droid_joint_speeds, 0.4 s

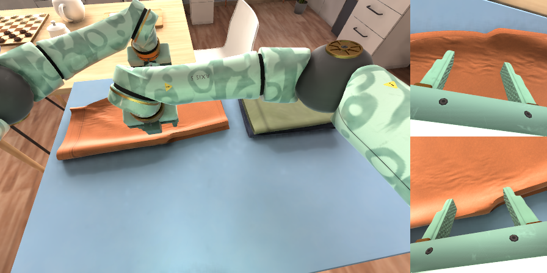R joints 98 -7 -98 83 -146 95 56, 512 123 63, 39 5 -92, 17 -99 1, 70. L joints 91 19 -81 60 -145 91 26, 706 157 67, 34 5 -94, 17 -99 0, 70. Torso joints 231. Base. Head 0 55. Camera 186 0 474, 57 0 -82, 0 -100 0

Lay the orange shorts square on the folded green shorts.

[-0.09, -0.02, -0.04, -0.09, -0.03, -0.09, -0.01, 0.36, -0.08, -0.06, 0.01, -0.14, -0.01, -0.14, 0.00, 0.37, 0.000, 0.000, 0.000, 0.000, 0.00, 0.00]
